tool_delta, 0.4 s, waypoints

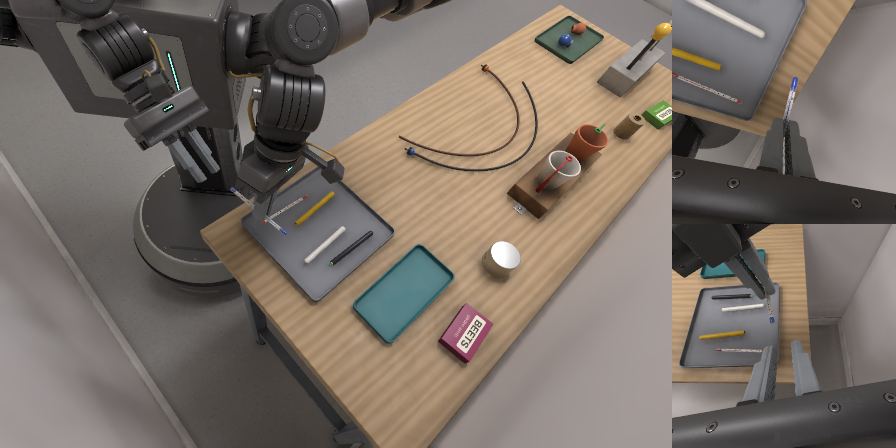R -156 530 396, 55 68 -48, -61 -7 -79, 18. L -58 547 338, -19 96 -18, -50 -26 -83, 5. Camera 700, 10 86 50, 99 -11 0

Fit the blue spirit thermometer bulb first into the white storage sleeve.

R500501500500500500500 L493512500498500507495
